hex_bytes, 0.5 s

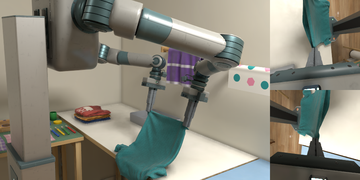R 237 427 1318, -26 96 -9, 80 27 54, 2. L 78 427 1563, -18 96 -20, -81 -27 -52, 3. Base. Camera 631, 0 20 98, 100 -1 0

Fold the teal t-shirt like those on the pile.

7DEAFD9F46C47997FFFF07EC4FF9EC92D7897FBFD6800800800
